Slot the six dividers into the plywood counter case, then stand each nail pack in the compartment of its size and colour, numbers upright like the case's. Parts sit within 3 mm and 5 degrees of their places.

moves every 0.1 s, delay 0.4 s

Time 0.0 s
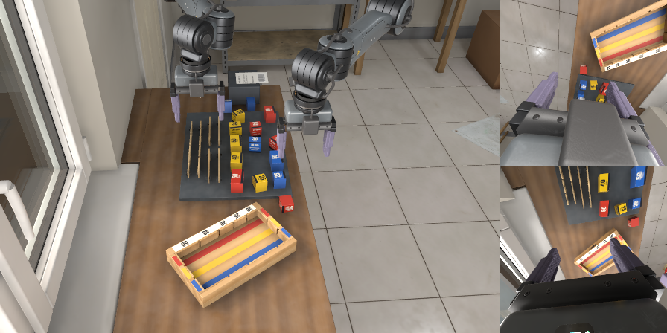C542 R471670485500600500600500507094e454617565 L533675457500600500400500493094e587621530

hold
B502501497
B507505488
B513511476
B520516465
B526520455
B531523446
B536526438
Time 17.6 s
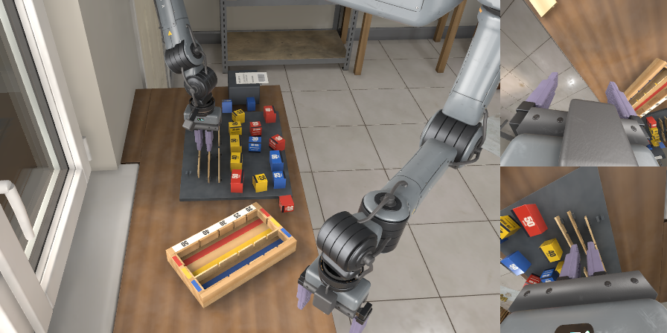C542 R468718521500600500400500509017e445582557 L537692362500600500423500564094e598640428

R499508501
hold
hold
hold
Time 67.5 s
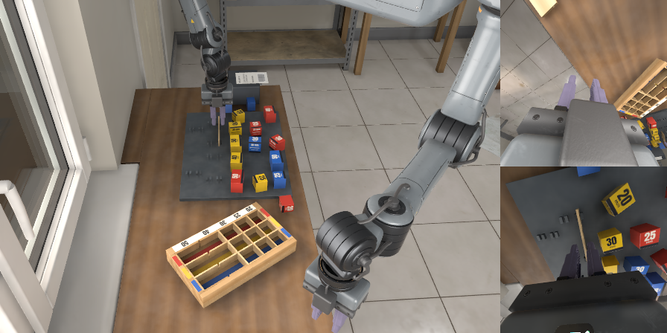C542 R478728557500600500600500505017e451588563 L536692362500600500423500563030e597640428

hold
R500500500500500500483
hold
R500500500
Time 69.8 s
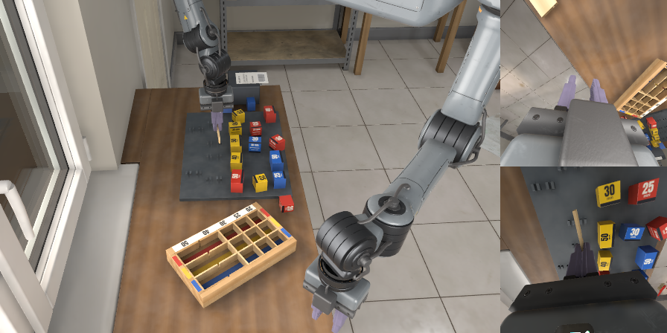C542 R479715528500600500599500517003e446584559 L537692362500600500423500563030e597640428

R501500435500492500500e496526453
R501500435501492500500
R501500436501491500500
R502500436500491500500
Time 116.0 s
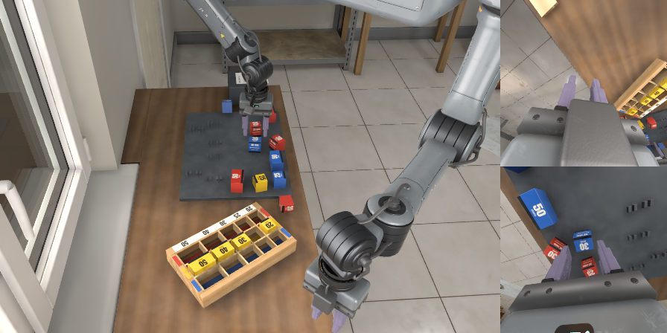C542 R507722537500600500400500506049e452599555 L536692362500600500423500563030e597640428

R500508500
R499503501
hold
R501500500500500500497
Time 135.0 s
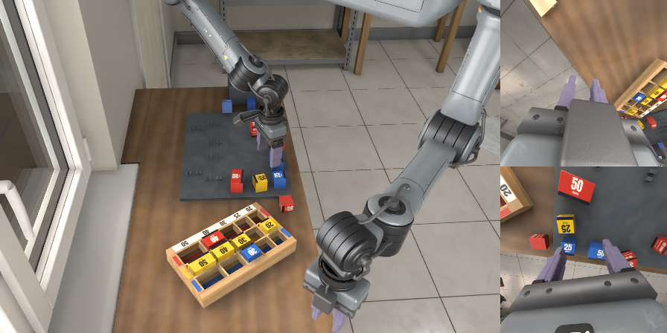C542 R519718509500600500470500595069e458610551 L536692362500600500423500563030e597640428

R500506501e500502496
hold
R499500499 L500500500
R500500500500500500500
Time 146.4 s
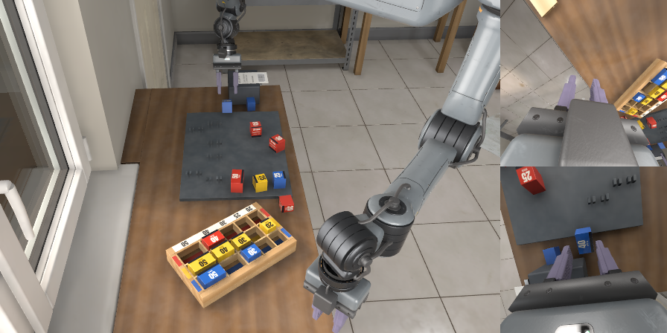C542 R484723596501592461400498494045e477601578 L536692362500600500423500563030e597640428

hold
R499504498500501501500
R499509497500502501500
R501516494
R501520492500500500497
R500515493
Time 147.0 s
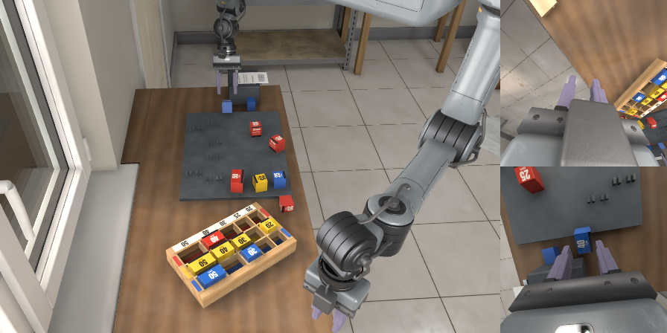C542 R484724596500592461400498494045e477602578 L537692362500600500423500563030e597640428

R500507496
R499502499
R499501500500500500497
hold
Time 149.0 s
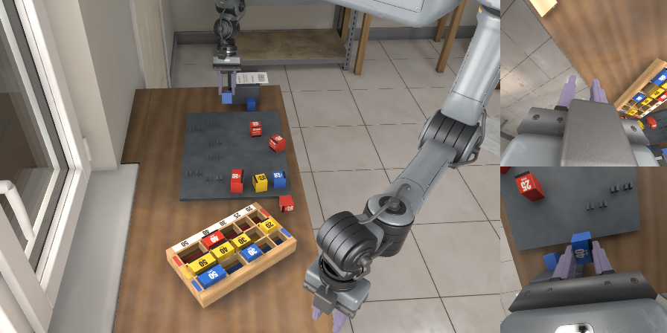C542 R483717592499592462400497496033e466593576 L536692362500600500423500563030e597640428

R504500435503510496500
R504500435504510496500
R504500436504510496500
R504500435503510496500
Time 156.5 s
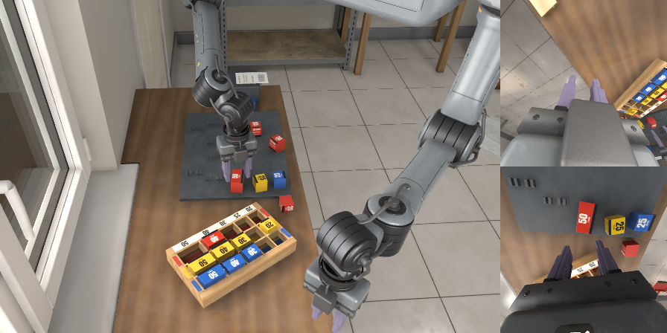C542 R494717488500600500599500516045e472617558 L536692362500600500423500563030e597640428

R501505501
hold
hold
hold
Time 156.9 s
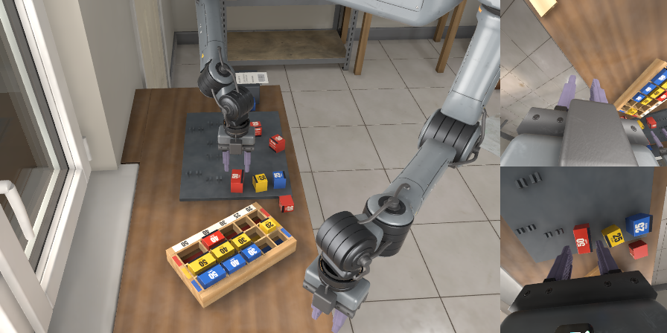C542 R494721495500600500600500494045e473614563 L537692362500600500423500563030e597640428

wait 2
R500504500
R499510500
R499517500
R500521500500500500497
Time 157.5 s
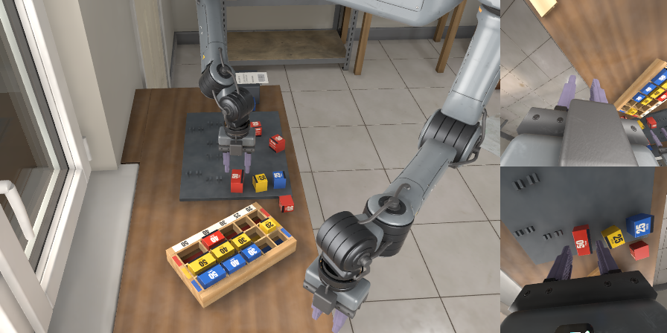C542 R494722495500600500600500494045e473614563 L537692362500600500423500563030e597640428

R501515500
R500507500
R499503501
hold
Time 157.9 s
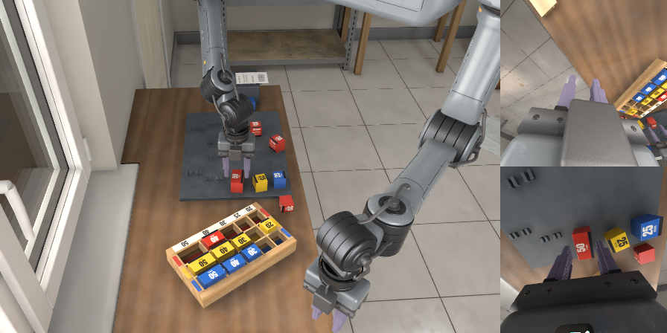C542 R494728495500600500600500494045e475617561 L536692362500600500423500563030e597640428

R501500500500500500497
hold
R500500500500500500497
hold
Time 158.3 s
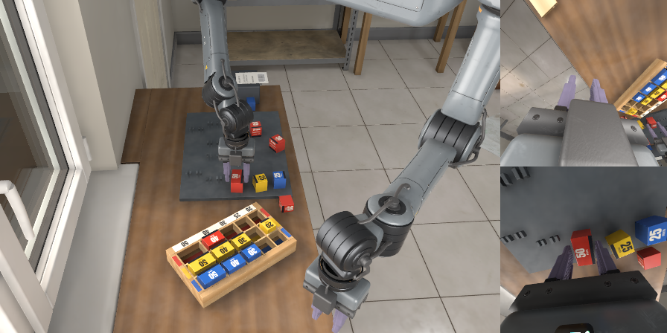C542 R494730495500600500600500494042e475618560 L537692362500600500423500563030e597640428

R500500500500500500497
hold
R500500500500500500497
hold
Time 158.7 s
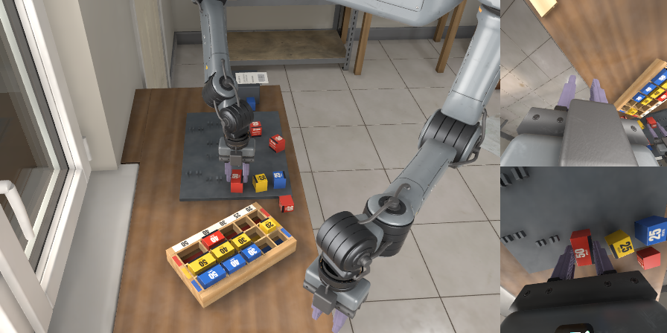C542 R494730495500600500600500494036e475618560 L537692362500600500423500563030e597640428

R500499500
R500493500
R500485500
R499471500
R499460499500499500500
R496463493500494500500
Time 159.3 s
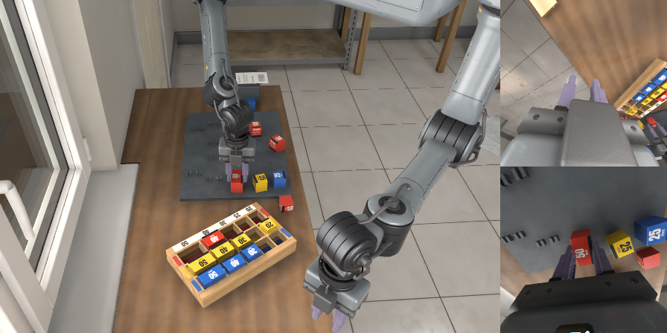C542 R494729495500600500600500494033e475617561 L537692362500600500423500563030e597640428

R494472486500486500500
R490485475500476500500
R487495466500468500500
R485500462500464500500
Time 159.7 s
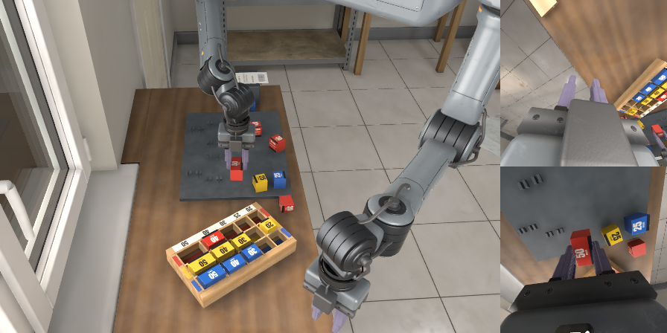C542 R493715494500600500600500498033e472613564 L536692362500600500423500563030e597640428

R485500462500463500500
R485500462501463500500
R485500461501463500500
R485499461500463500500
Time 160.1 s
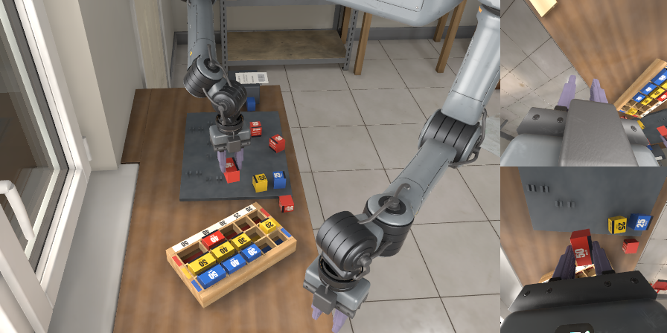C542 R488711480500600499591500542033e468618552 L537692362500600500423500563030e597640428

R484499462500463500500
R484500462500463500500
R485500462499463500500
R485499462499462500500
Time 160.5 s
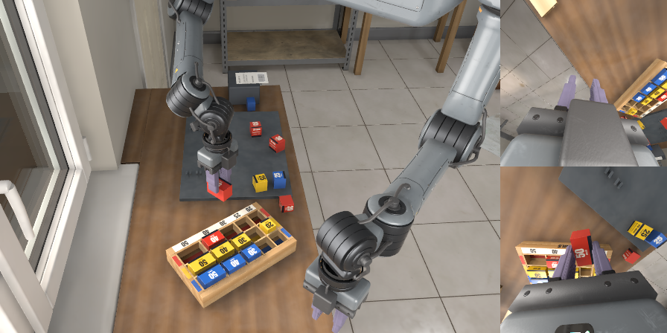C542 R481711463500600500553499585033e463622534 L537692362500600500423500563030e597640428

R484499462500462500500
R485499462500463500500
R486501464500465500500
R489507472500472500500
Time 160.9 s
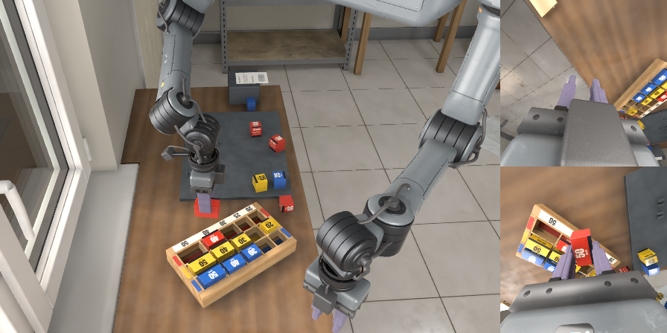C542 R475711447500600500498500600033e459621517 L537692362500600500423500563030e597640428

R492513480499480500500
R496515490499489500500
R498513497500496501500
hold
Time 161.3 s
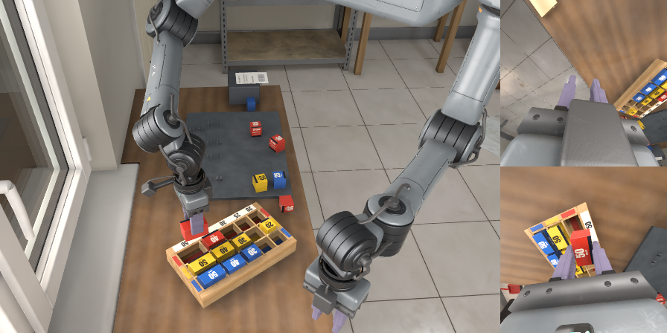C542 R468712431500600501449499586033e458618500 L536692362500600500423500563030e597640428

R499501500
hold
hold
hold
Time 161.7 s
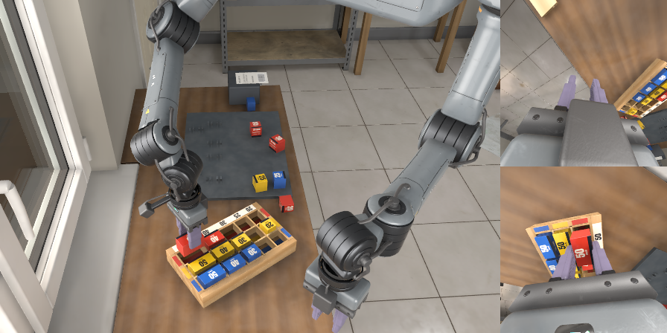C542 R467718429500600501440499580033e459618496 L537692362500600500423500563030e597640428

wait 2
R501503500
R502506501
R502512501
R501517500
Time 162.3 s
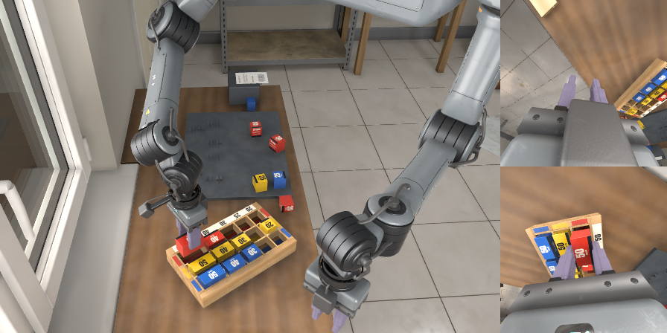C542 R467718429500600500440499580033e459618496 L537692362500600500423500563030e597640428

R500515500
R500510500
R500509501
R500509500
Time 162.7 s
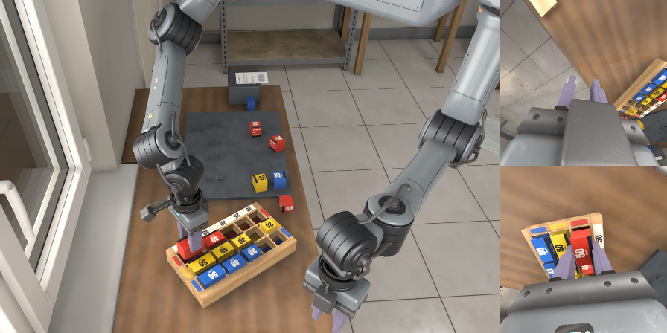C542 R468723429500600501441499580033e461619495 L536692362500600500423500563030e597640428

R500508500
R500505500
hold
hold
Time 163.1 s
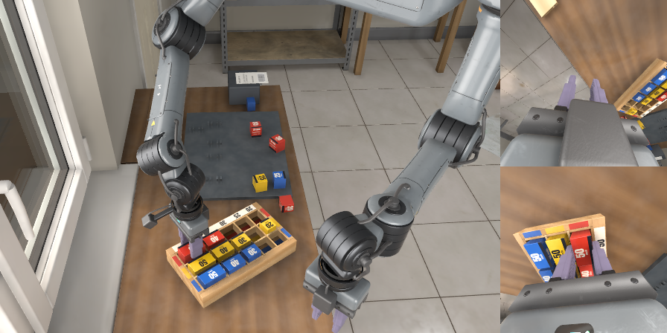C542 R468728429500600500440499580033e463620494 L537692362500600500423500563030e597640428

R499500500
hold
hold
R500500500500500500504
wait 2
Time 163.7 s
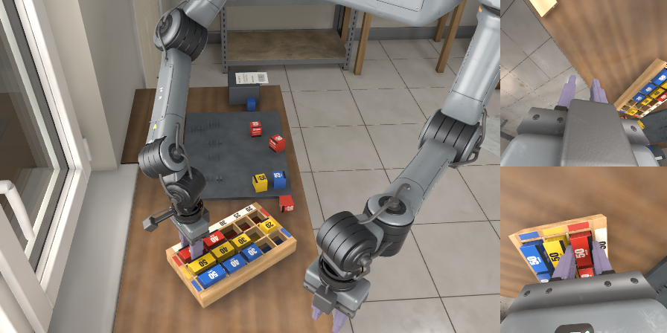C542 R468729429500600500440500580033e463621493 L537692362500600500423500563030e597640428

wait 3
R500493500
R500485500
R500477502500499500500
R504473506500497499508
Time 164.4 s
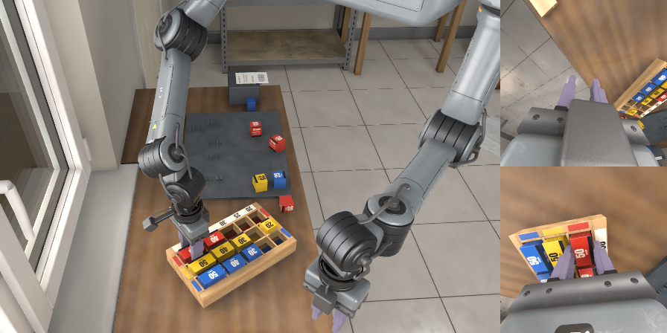C542 R468729429500600500440499580037e463621493 L536692362500600500423500563030e597640428

R512481518500490499500
R521492532500483500500
R530499546500477500500
R534501552500472500500
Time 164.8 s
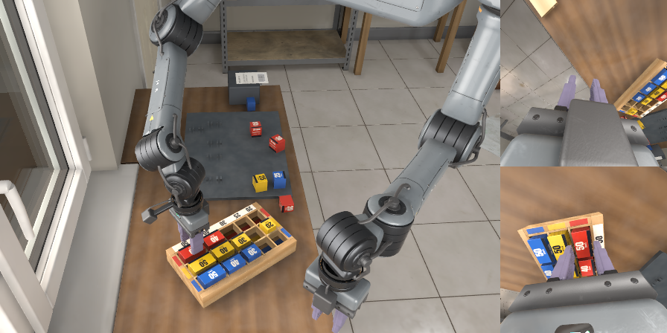C542 R468720430500600500439500579037e459618498 L537692362500600500423500563030e597640428

R535501555500470500500
R536500554500471500500
R536500554500471500500
R536501555501471500500
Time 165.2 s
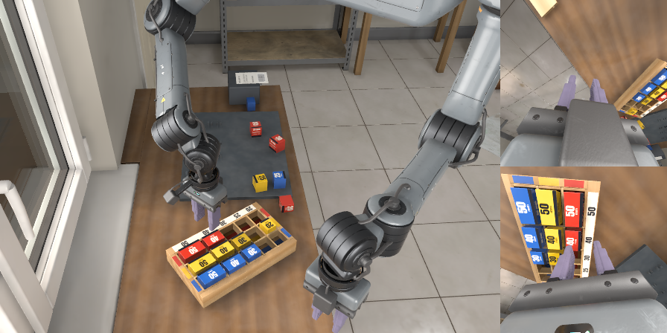C542 R480718448500600500416500554037e455617512 L537692362500600500423500563030e597640428

R535501555501471500500
R534500552500472499500
R529502544500476499500
R522505534500481500500
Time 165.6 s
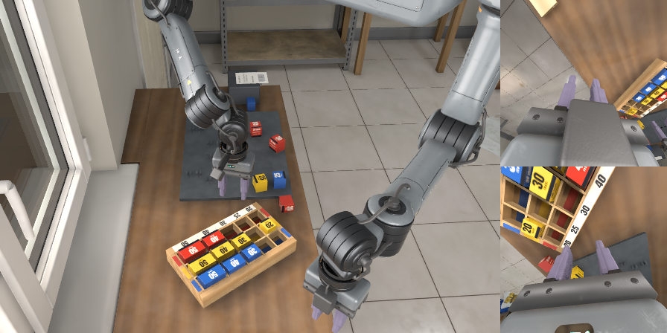C542 R496718473499600500401499512045e452614527 L537692362500600500423500563030e597640428

R512510519500489500500
R505512507500496500500
R501508500
hold
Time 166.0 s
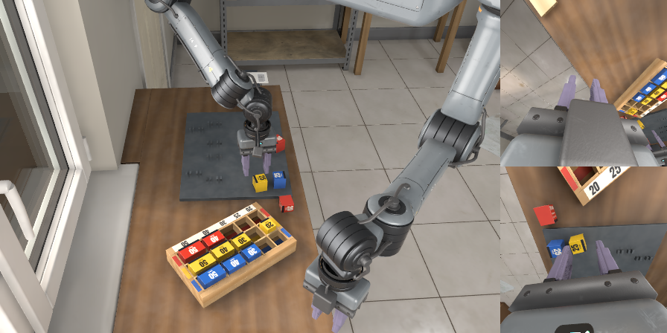C542 R509719492500600500403500475045e452611534 L537692362500600500423500563030e597640428

hold
hold
R500500500
hold
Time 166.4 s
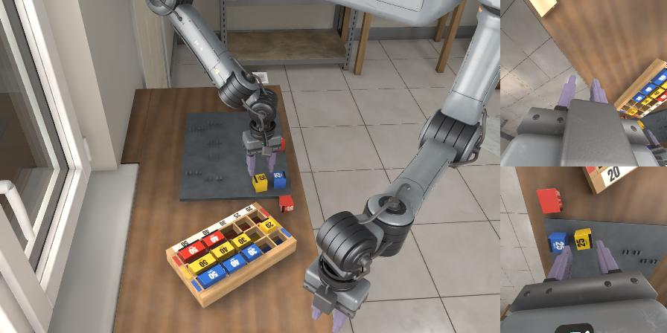C542 R510722494499600500404500472045e453612534 L537692362500600500423500563030e597640428

hold
R500504498500501500500
R501509497500503499500
R501516497
R500520499500500500497
R500515500
R500507500500500500500
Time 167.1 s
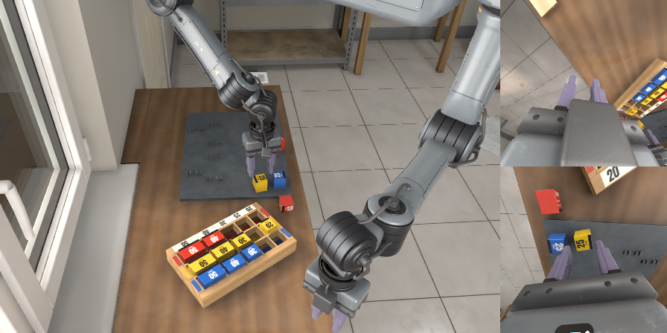C542 R510724493500600500404500474045e453613533 L537692362500600500423500563030e597640428

R500503501
R500501501500500500497
hold
R500499500500500500497
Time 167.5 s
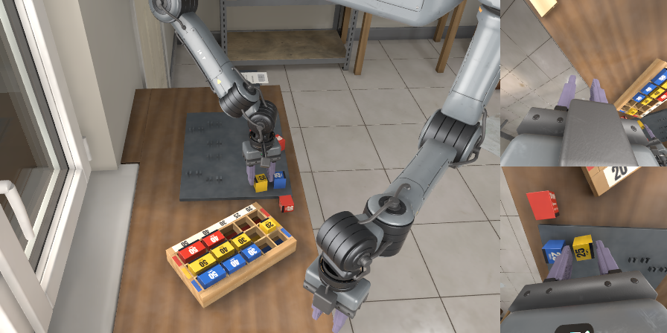C542 R510730493500600500403500474042e455616531 L537692362500600500423500563030e597640428

hold
R500500499500500500497
hold
R500500500500500500497
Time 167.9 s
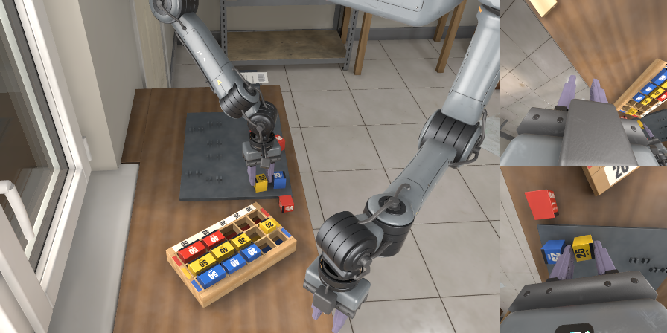C542 R510730493500600500403500474036e455616531 L537692362500600500423500563030e597640428

R500500500
hold
R500499500
R500494500
R500486500
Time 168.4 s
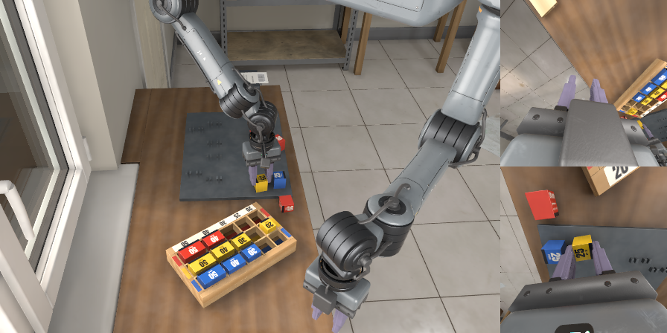C542 R510730493500600500403500474033e455616531 L537692362500600500423500563030e597640428

R499472500
R499460498500502500500
R498462490500507500500
R498472480500513500500
R498485465500523500500
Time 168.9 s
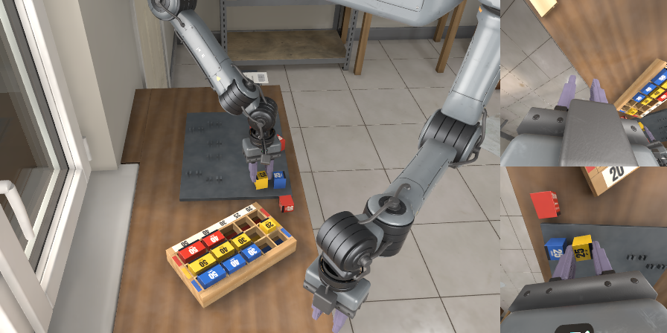C542 R511724493500600500403500474033e453613533 L537692362500600500423500563030e597640428

R497495454500532500500
R496500448500536500500
R495500446500538500500
R495500446501538500500
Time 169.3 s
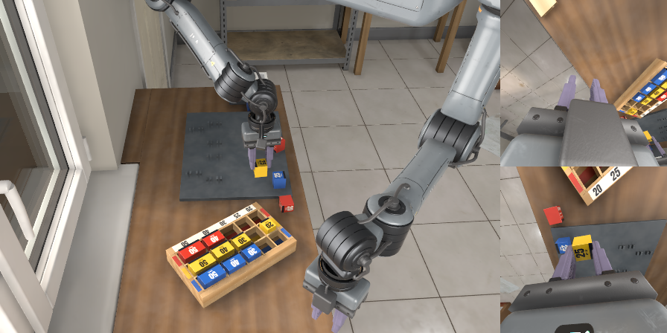C542 R509711484500600500400500495033e453613533 L536692362500600500423500563030e597640428

R495500447501537500500
R496503453500533501500
R497508463500526501500
R498514478500516500500
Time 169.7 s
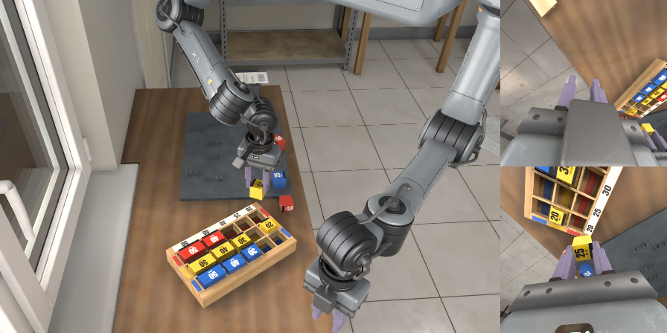C542 R507711461501600500413500549033e462623519 L537692362500600500423500563030e597640428

R499517490499507500500
R499511498
R500503501500500500500
R500500500
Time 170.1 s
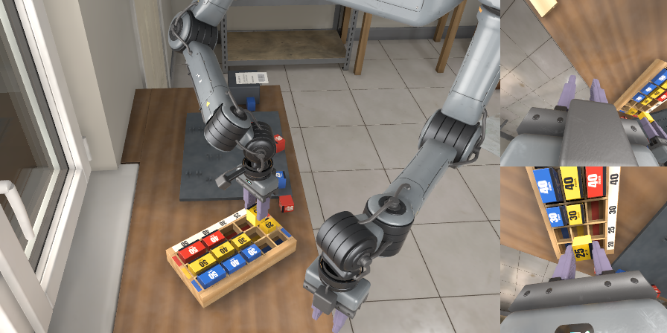C542 R506714444500600500439500579033e469628508 L537692362500600500423500563030e597640428

hold
hold
hold
hold
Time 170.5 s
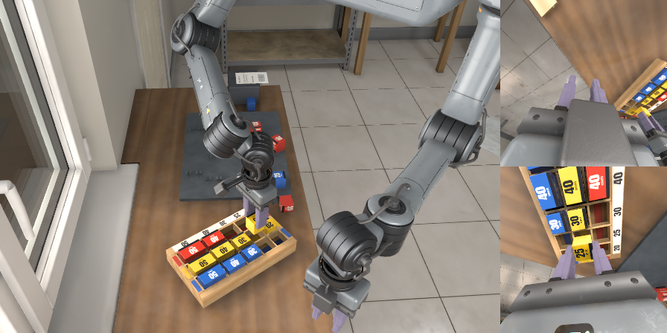C542 R506717444500600500440500580033e470628508 L537692362500600500423500563030e597640428

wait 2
R499502500
R498505499
R498510499
R500515500
R501519500
R500519500
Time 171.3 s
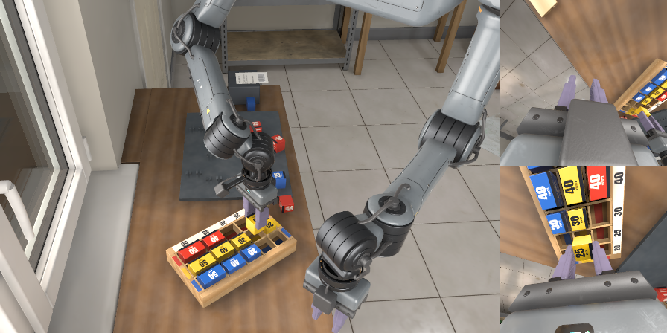C542 R506718444500600500440500580033e470628508 L537692362500600500423500563030e597640428

R499514500
R499509500
R500504501
R500501500500501500505
